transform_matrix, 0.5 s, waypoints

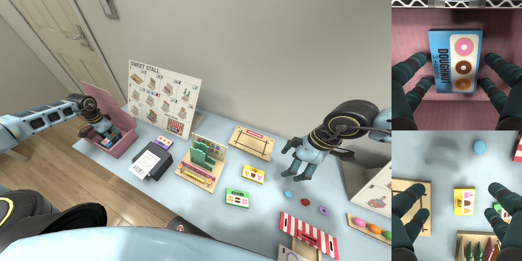R 382 -262 888, 0 0 -100, -98 19 0, 75, tips 19 -45 131, 19 46 131, -19 46 131, -19 -46 131. L 421 515 769, 1 0 -100, 27 96 0, 67, tips 19 41 131, 19 -43 131, -19 -42 131, -19 40 131. Base. Head 12 51. Camera 127 17 1309, 61 13 -78, 21 -98 0
right matrix: -0.186 -0.983 0.000 0.382 -0.983 0.186 0.003 -0.262 -0.003 0.000 -1.000 0.888; gripper: 0.075; thumb: 0.019 -0.045 0.131; index: 0.019 0.046 0.131; middle: -0.019 0.046 0.131; ring: -0.019 -0.046 0.131
left matrix: -0.963 0.270 0.005 0.421 0.270 0.963 -0.005 0.515 -0.006 -0.003 -1.000 0.769; gripper: 0.067; thumb: 0.019 0.041 0.131; index: 0.019 -0.043 0.131; middle: -0.019 -0.042 0.131; ring: -0.019 0.040 0.131
base: 0.000 0.000 0.000
head: 0.208 0.891

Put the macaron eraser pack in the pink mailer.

right matrix: -0.185 -0.983 0.000 0.382 -0.983 0.185 0.005 -0.262 -0.005 0.001 -1.000 0.888; thumb: 0.019 -0.046 0.130
left matrix: -0.963 0.270 0.005 0.421 0.270 0.963 -0.005 0.515 -0.006 -0.003 -1.000 0.773; gripper: 0.069; thumb: 0.019 0.043 0.131; middle: -0.019 -0.043 0.131; ring: -0.019 0.043 0.131
head: 0.207 0.891
